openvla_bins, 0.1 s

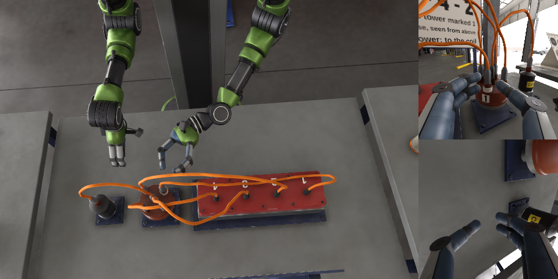R -294 63 1039, -3 78 62, 5 62 -78, 26, tips 0 -22 145, 12 21 146, -12 21 147. L -118 85 941, -36 85 -39, -93 -29 24, 26, tips 0 22 145, 12 -21 147, -12 -21 146. Base. Camera 1040, -3 -41 -91

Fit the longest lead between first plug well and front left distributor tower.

128 128 128 128 128 128 52 128 128 128 128 128 128 128 128 128 129 125 128 128 128 128 52 128 128 128 128 128 128 128 128 128 128 128 128
